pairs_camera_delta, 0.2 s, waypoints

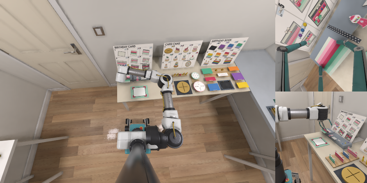R -154 -184 1048, -5 -24 97, 7 97 24, 127, tips 0 -66 200, 62 34 200, -64 35 199. Base. Camera 983, 0 -36 -93

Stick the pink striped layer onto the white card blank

position x=+0 y=-3 z=-3 rotation rx=+0.2 ry=+0.0 rz=+0.0 grip=-16 thumb thumb_x=+0 thumb_y=+0 thumb_z=+0 index index_x=-7 index_y=-2 index_z=+1 middle middle_x=+9 middle_y=-3 middle_z=+1 | base forward=+0 left=+0 turn_left=+0.0
